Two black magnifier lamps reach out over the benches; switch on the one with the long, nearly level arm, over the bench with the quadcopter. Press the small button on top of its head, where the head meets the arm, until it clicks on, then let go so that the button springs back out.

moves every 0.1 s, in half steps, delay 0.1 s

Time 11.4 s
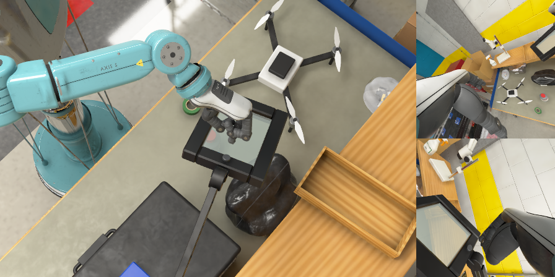C570 R518748338505590457596484478000t521545581i517548625m507544574e422703341 L467709454500600500400500495096t515512623i521394624m504394625e427687520

R496534484
R496528487
R495520491
R496516496
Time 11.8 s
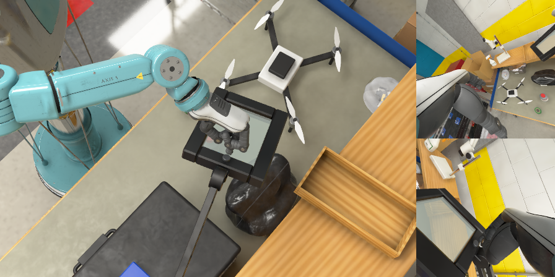C570 R517755335505590457596485478000t521545581i517548625m507544574e422705339 L467709454500600500400500495096t515512623i521394624m504394625e427687520

R499512496
R499510496
R500510497
hold
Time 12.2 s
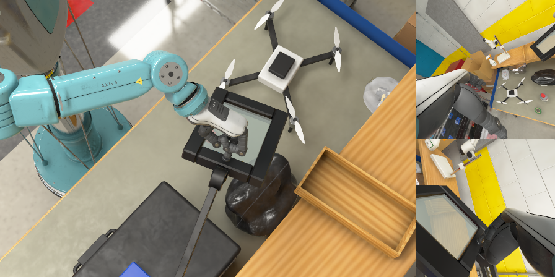C570 R516757334505590457596484478000t521545581i517548625m507544574e421706338 L467709454500600500400500495096t515512623i521394624m504394625e427687520

R500506500
hold
hold
hold
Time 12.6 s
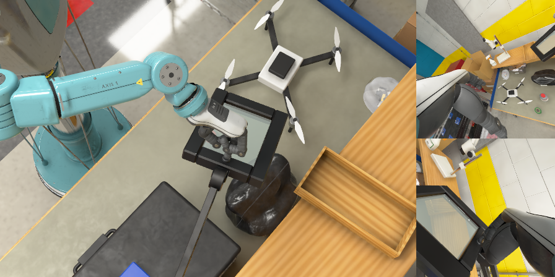C570 R516758334505590457596484478000t521545581i517548625m507544574e421707338 L467709454500600500400500495096t515512623i521394624m504394625e427687520

R501490504
R501476510i500499500
R498454518
R491436525
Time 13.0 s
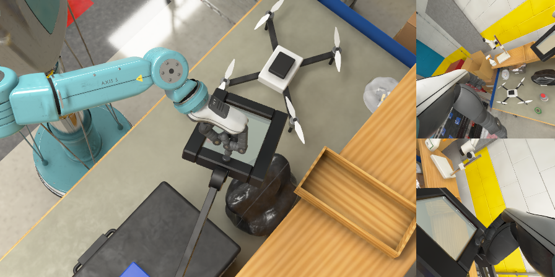C570 R516755335505590457596485478000t521545581i517548625m507544574e421706338 L467709454500600500400500495096t515512623i521394624m504394625e427687520

R471426530
R454424530i500501500
R445438524
R448454518
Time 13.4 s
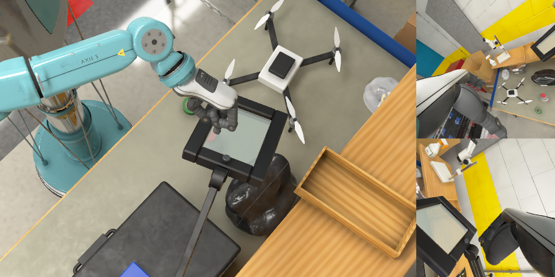C570 R509740341505590457596484478000t521544581i517546624m507544574e416700340 L467709454500600500400500495096t515512623i521394624m504394625e427687520

R460472510
R474484505
R489492502
hold
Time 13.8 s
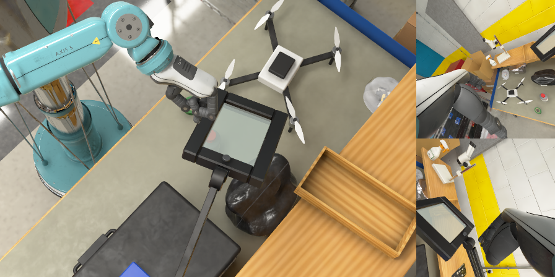C570 R502734343505590457596484478000t521544581i518546624m507544574e409699338 L467709454500600500400500495096t515512623i521394624m504394625e427687520

hold
R500500500
hold
hold
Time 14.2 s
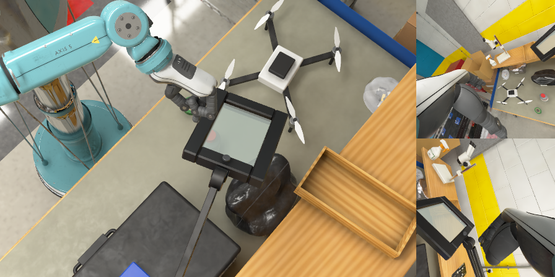C570 R501734343505590457596485478000t521544581i518546624m507544574e409698338 L467709454500600500400500495096t515512623i521394624m504394625e427687520

hold
hold
hold
hold
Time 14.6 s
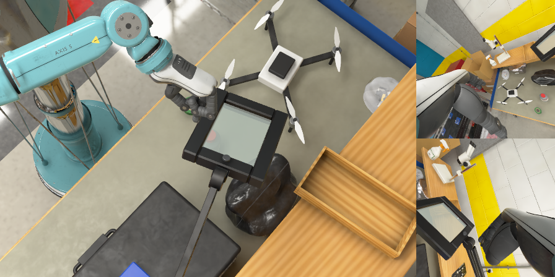C570 R502734343505590457596485478000t521544581i518546624m507544574e409698338 L467709454500600500400500495096t515512623i521394624m504394625e427687520

done
